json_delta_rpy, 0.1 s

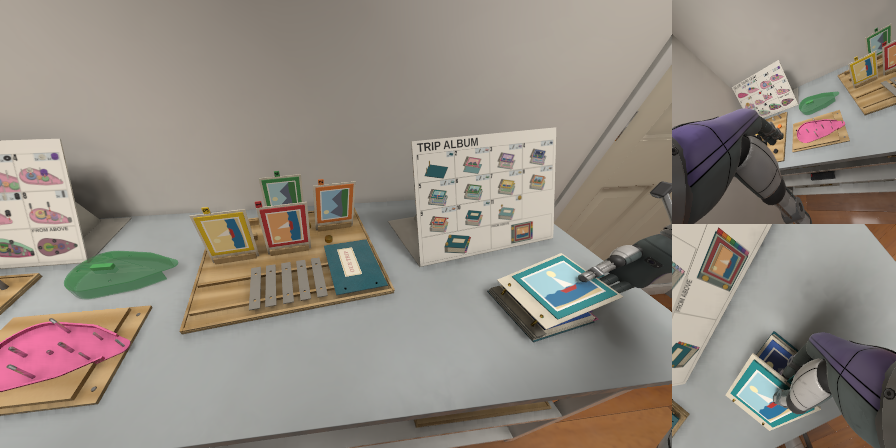R 191 -601 85, 26 92 -31, 4 -33 -94, 0, tips 15 39 124, 21 55 126, 4 53 125, -13 51 121. L 290 380 362, 0 0 -100, -100 0 0, 96, tips 15 12 123, 21 -106 124, 4 -106 125, -13 -107 122. Base. Head -29 39. Camera 177 -42 451, 68 -38 -63, -49 -87 0

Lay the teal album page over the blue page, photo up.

{"right": {"position": {"x": -0.1, "y": -0.4, "z": -0.2}}}
